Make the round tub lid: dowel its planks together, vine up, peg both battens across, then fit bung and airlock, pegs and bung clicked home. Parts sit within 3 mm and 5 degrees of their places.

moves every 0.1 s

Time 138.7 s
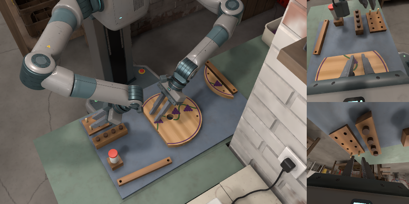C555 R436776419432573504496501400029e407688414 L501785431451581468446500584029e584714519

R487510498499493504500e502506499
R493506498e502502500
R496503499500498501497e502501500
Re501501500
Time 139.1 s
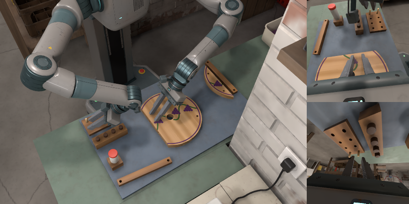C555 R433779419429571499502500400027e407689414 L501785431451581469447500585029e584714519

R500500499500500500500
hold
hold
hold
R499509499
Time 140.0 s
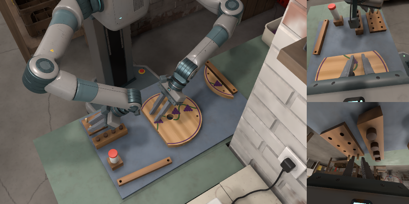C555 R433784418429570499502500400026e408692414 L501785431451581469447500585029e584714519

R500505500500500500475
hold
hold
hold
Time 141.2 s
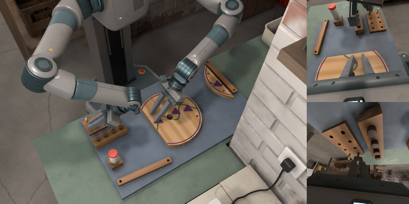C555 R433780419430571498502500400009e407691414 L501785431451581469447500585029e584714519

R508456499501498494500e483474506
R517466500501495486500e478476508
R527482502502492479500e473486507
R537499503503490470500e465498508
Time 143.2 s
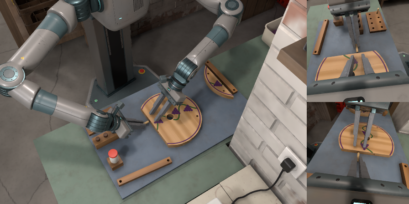C555 R489789424559571538554500416009e374710423 L501785431451581469447500585029e584714519

hold
hold
hold
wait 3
R502500501
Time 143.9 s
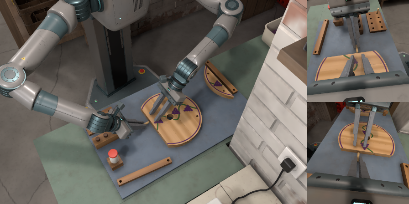C555 R489790424560571538554500416009e374711423 L501785431451581469447500585029e584714519

R504500503500501500500
R507500505
R508500507500500500500e506497497
R510500508501499499500e509499496
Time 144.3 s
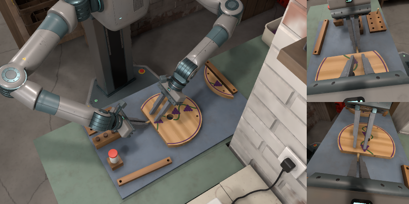C555 R492790426560571537553500415009e375710422 L501785431451581469447500585029e584714519

R511500510e509500496
R511500510e509501496
R511501510501499499500e509500496
R510501509e510502496
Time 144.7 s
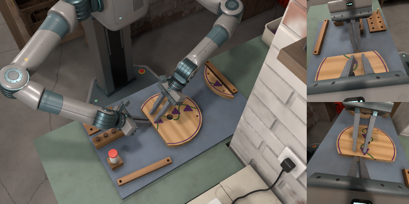C555 R495790428561570537553499415009e378710421 L501785431451581469447500585029e584714518

R510500509e510501496
L494525503
R509500509
hold
hold
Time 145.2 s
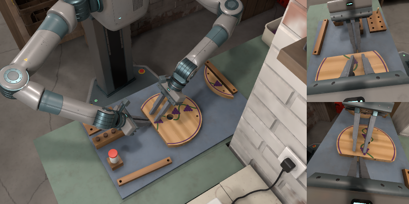C555 R495790428560571537553499415009e378709421 L501785431451582469447500585030e584713518

hold
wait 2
R504500504501499500500 L496513502501500500500
R500500500501500501500 L498501500500500501500
R499501499500500501500 L500490497
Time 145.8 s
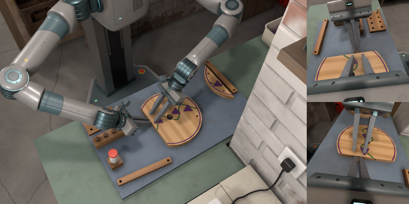C555 R495790428560571538554500416009e378709421 L501785431451582469447500585029e584713519

R499501500500500501512 L503481494499500501500e499491498
R499500500 L509477485e496490495
L516481478
L520492473
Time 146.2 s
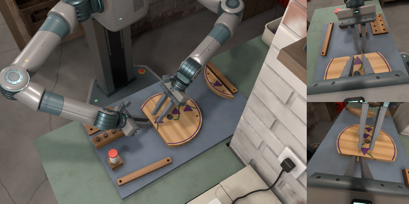C555 R495790427559571538554500416021e378709421 L504779426451581469447500585030e583711518

R500500501 L521502472
L517510476
R500498501 L513515482
R499487501 L508515489
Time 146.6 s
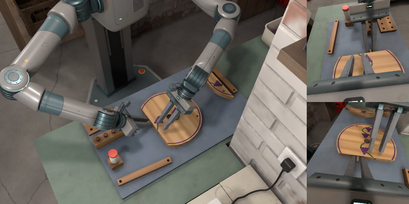C555 R494790427559571538553501415021e378709421 L509782418450581469447500585030e580715515

R497475502498501502500 L504514495
R488468502495501507500 L501514499500500499500
R476470503491502514500 L498516502501500499500
R461480502487503522500 L496519503502500499500
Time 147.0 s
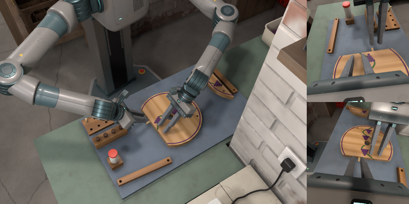C555 R490780428553579532552500415021e375704422 L510785416451581469447500585029e578717514

R450491501484504529500e495470503 L495525503503500499500
R443498499481505533500e505472500 L494526503
R440501497480505536503e513474496
R439502497480505537500e520475493
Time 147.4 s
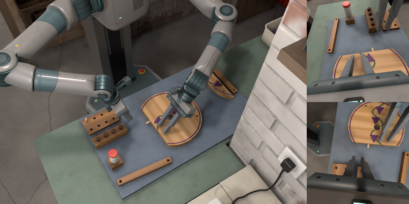C555 R471779428522597512548500412024e374695423 L510785416451581469447500585029e577718514

R438501497481505538500
R438500497481505538500
R438500498482505538500
R441500498483504536500
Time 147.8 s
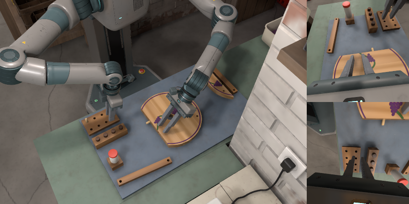C555 R451779428481598491542500409024e383688420 L510785416451581469447500585029e577718514

R445500499485504534500
R452499499487504531500
R457499499489503527503
R464500499491503523500
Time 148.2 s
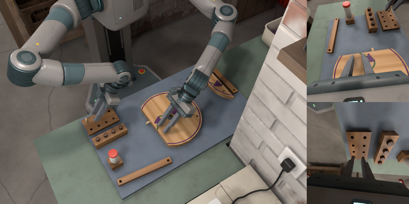C555 R436779428449584479538500407027e396687416 L510785416451581469447500585029e577718514

R469500499493502520500
R476500499494502516500
R482500499496501512500
R489500499
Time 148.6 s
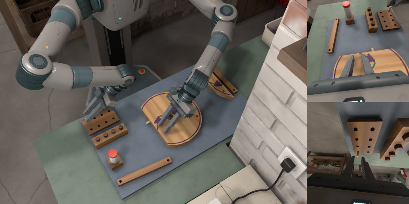C555 R428779428435572475536500407027e404688415 L510785416451581469447500585029e577718514

hold
R498501500
hold
hold
hold
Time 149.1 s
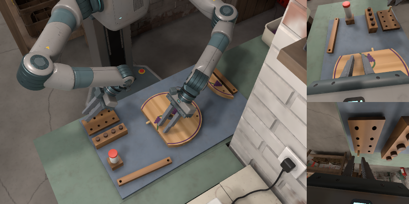C555 R427779428434571475536500407027e405689415 L510785416451581469447500585029e577718514

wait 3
R500501499
hold
hold
R500509499
R499516499
R499519499
R499516499
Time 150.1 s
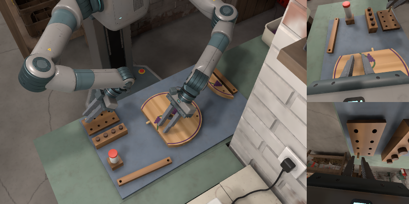C555 R427783428434571475536500407027e406691414 L510785416451581469447500585029e577718514

R500510500500500500500
R500505499500500500474
hold
hold
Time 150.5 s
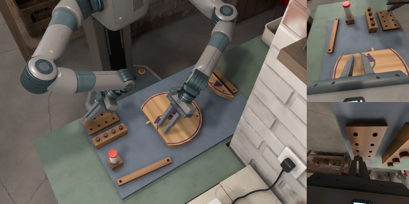C555 R427785428434571475536500407009e407693414 L510785416451581469447500585029e577718514

hold
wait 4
R500499499
R500487499
R500472499
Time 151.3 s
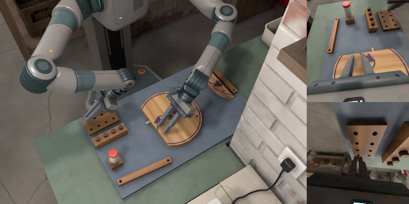C555 R427783428434571475536500407009e406692414 L510785416451581469447500585029e577718514

R503459498501500498500e486473506
R509455497502499495500
R523465493505498487500
R537481489509497479500
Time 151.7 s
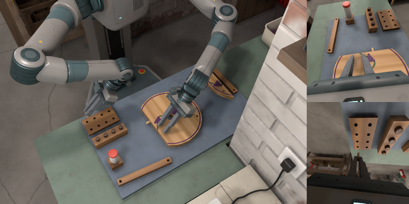C555 R432770427441577476537500407009e400684416 L510785416451581469447500585029e577718514

R552497485513496470500
R562506482516496464500
R567510481517495460500e458515511
R570511480518495459500e462519510
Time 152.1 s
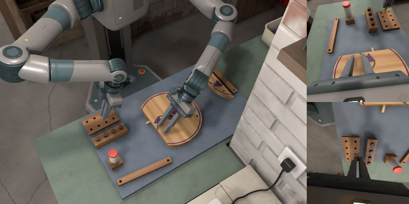C555 R451771422476597491542501409009e387685419 L510785416451581469447500585029e577718514

R571512480519494459500e466521509
R571512479520494459500e475525506
R570512479520495459500e484529503
R570511479520495460500e495529499
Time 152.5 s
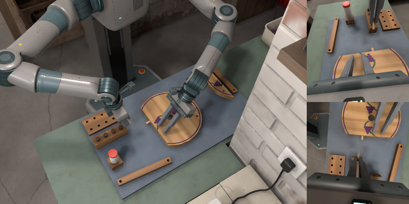C555 R474775416520597514549502413009e379692421 L510785416451581469447500585029e577718514

R566512480519496462500
R561513481518497465500
R551519483515498471500
R539526486512499477500
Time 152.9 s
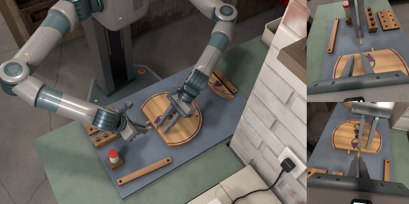C555 R493779411552579533553501415009e382702419 L510785416451581469447500585029e577718514

R526530491508499485500
R515530496505500491500
R507525498
R502519499
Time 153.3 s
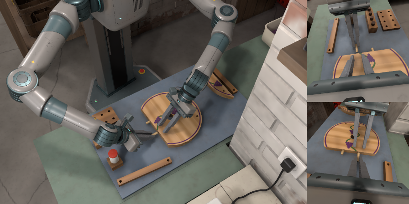C555 R498788409560571538553500415009e386711418 L510785416451581469447500585029e577718514

R501512500
hold
hold
hold
hold
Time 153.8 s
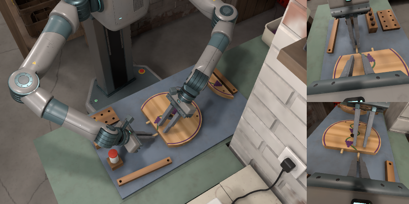C555 R499790409560571538553500415009e387713418 L510785416451581469447500585029e577718514

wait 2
R500500500500499500500
R501500501
R503500502500499501500
R504500503
R506500504500499500500
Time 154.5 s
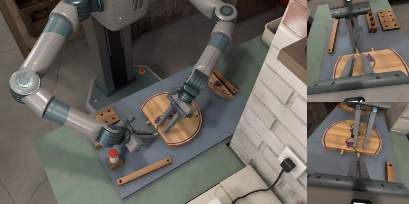C555 R500790410559571538554500416009e388713418 L510785416451581469447500585029e577718514

R508501506501499499500
R511501508
R514501512501499498500
R516501514501498498500e511502497
